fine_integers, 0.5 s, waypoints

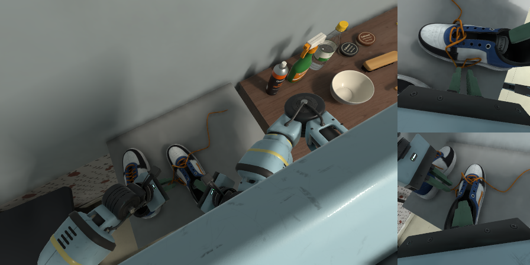R 387 -8 116, 64 28 -72, 40 -92 0, 0. L 455 75 68, 0 -47 -88, -100 -1 1, 14. Base. Camera 307 -37 744, 33 -11 -94, -59 -80 -11
38746,-803,11613,-27229,-5648,-10999,0,45504,7457,6757,19528,-19374,4809,1404,0,0,0

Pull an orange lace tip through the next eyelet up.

38755,-810,11620,-27226,-5647,-11000,0,45515,6593,5934,19518,-19381,4787,1404,-18,-31,-6
